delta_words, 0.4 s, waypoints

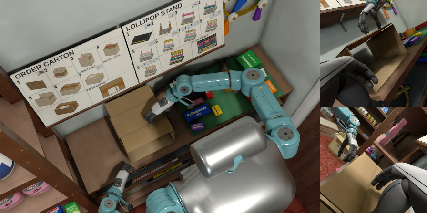R -84 1459 640, -18 98 -6, -88 -19 -44, 70, tips 14 4 125, 21 89 125, 4 89 125. L -215 1598 407, 29 87 39, -8 43 -90, 40, tips 15 -19 125, 21 -74 126, 4 -74 125. Base. Camera 1648, -5 90 43, 100 5 0

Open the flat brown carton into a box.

R right 36 up 6 near 16 tipaway 4 cw 1 tipleft 2 close 1t500500500i500500500m500500500 L right 5 up 4 away 5 tipaway 4 cw 6 tipleft 8 close 1t500500500i499500500 B500500500
